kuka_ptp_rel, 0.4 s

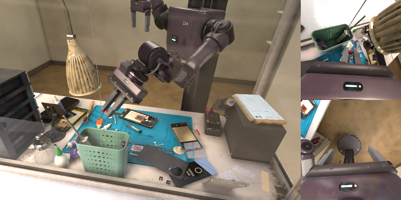R joints 159 22 -114 109 -76 61 171, 363 -65 316, 0 0 -100, 0 -100 0, 110. L joints 55 1 30 72 -32 -88 -154, 741 337 172, 65 -14 -75, 21 -91 35, 14. Torso joints 596. Camera 922 775 494, -52 -68 -52, -81 59 5

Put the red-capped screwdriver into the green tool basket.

L: PTP_REL {A1 -2.68, A2 7.64, A3 -6.94, A4 3.43, A5 -5.62, A6 12.04, A7 3.68}
L: GRIP(0.2)
